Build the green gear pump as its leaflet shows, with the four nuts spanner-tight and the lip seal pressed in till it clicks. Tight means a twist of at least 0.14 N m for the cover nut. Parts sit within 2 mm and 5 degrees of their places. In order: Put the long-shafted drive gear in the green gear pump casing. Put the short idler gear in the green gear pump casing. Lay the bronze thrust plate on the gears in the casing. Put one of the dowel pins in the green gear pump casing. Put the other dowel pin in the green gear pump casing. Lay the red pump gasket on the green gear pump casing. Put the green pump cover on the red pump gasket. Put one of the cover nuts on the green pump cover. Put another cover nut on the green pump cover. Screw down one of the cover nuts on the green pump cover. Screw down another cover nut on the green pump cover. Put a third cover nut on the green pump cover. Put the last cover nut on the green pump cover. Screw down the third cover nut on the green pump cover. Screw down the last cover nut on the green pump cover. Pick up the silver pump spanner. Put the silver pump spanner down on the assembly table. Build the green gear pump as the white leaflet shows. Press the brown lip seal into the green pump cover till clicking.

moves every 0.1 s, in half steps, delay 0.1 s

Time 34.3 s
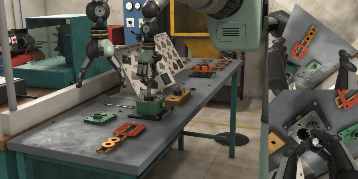C514 R514590630496600491418491444000t500494644i523503645m500511646r477497642e554483692 L472567536500600500400500493126t500576645i523426647m500426647r477426647e504482472

R503508500
R503508500
R503506500
R503506500
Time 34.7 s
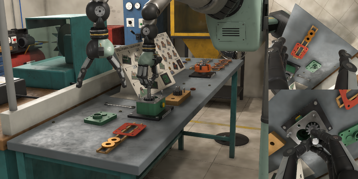C514 R514592631495599491418491444000t500494644i523503645m500511646r477497642e554485692 L473567536500600500400500493126t500576645i523426647m500426647r477426647e504482472

R503508500
R504508502
R504508502
R504508502
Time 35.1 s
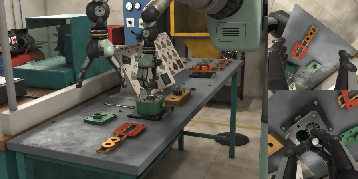C514 R514595630496599491418491444000t500494644i523503645m500511646r477497642e553487692 L472567536500600500400500493126t500576645i523426647m500426647r477426647e504482472

R503508500
R503504500
R503496500
hold
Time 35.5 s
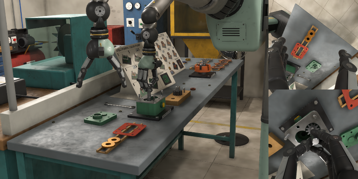C514 R514596630495599491418491444000t500494644i523502645m500511646r477497642e553488692 L473567536500600500400500493126t500576645i523426647m500426647r477426647e504482472

hold
R504496502
Rt500514494i500500499m500473485
hold
R503500500t500512495i500501500m500477488
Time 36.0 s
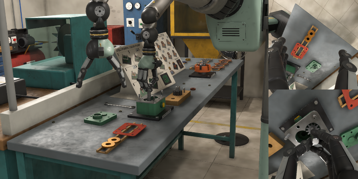C514 R514596630495599491418491444000t500494644i523503645m500511646r477497642e553488692 L472567536500600500400500493126t500576645i523426647m500426647r477426647e504482472

Rt500505498i500499500m500489496
Rt500499500m500499500
Rt500499500i500501500m500500499r500501500
Rt500499500m500500499r500502500
Rt500499500i500502500m500500499
Rt500498499i500503500m500501499r500503500
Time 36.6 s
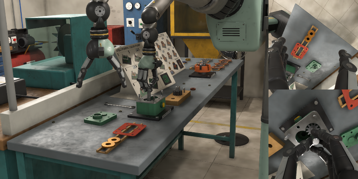C514 R514596630495599491418491444005t500492644i523503645m500514647r477498642e553488692 L473567536500600500400500493126t500576645i523426647m500426647r477426647e504482472

R503498503t500493500i500510501m500505500r500509502
Rt500487500i500515501m500509500r500515504
Rt500485500i500518501m500512499r500518504
Rt500489500i500521500r500516503
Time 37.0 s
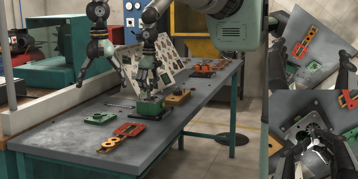C514 R514596630495599491418491444020t500484644i523514646m500521647r477509644e553488692 L473567536500600500400500493126t500576645i523426647m500426647r477426647e504482472

Rt500494501i500510501m500503500
Ri500502501m500499501r500506501
Ri500496501m500497501
Rm500496500
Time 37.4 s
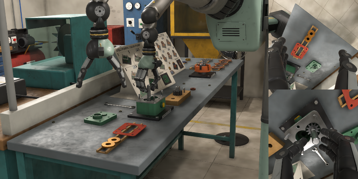C514 R514596631495599491418491444033t500476645i523527647m500527647r477521646e553488692 L472567536500600500400500493126t500576645i523426647m500426647r477426647e504482472

Ri500498500
R503498500
R503480500
R503458500
R503444500
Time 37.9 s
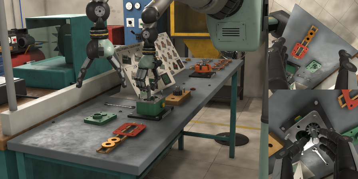C514 R514595631496599491418491444030t500475645i523523647m500523647r477522647e553487692 L472567536500600500400500493126t500576645i523426647m500426647r477426647e504482472

R504444499
R503464500
R503486500
hold
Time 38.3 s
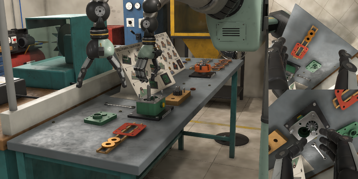C514 R514584630495599491418491444030t500475645i523523647m500523647r477522647e556481693 L473567536500600500400500493126t500576645i523426647m500426647r477426647e504482472

hold
hold
hold
Rt500499500i500502500m500501500r500503501
Rt500488503i500517503m500511503r500517503
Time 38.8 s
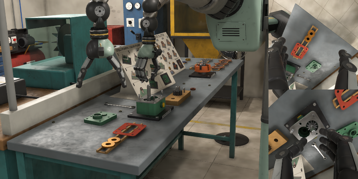C514 R514584630496599491418491444030t500475645i523523647m500523647r477522647e556481693 L473567536500600500400500493126t500576645i523426647m500426647r477426647e504482472

Rt500470505i500545501m500529504r500542502
Rt500457501i500567487m500542501r500567487
Rt500460497i500559480m500539497r500555484
Rt500473495
